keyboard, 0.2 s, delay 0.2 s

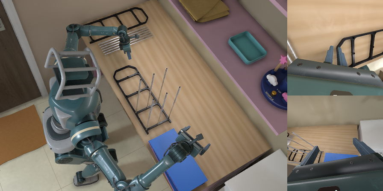R 356 1282 516, 58 57 58, 71 0 -71, 110. L 42 1657 1234, 26 94 -23, 11 -26 -96, 13. Base. Camera 1728, 7 87 49, 100 -8 0

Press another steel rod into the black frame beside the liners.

L> a31 f11 w18 i2 q6 j8
